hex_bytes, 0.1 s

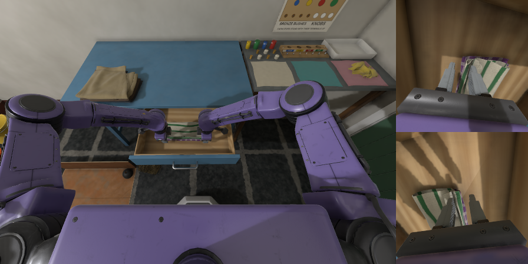R 42 712 372, 0 99 11, 0 11 -99, 32. L -181 712 372, -1 99 10, 0 -10 99, 32. Base. Head 0 60. Camera 1438, 0 87 50, 100 0 0

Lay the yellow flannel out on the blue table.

80284A7FC7BB7FF800A848017B17FC83E7FF803A92800800800800800
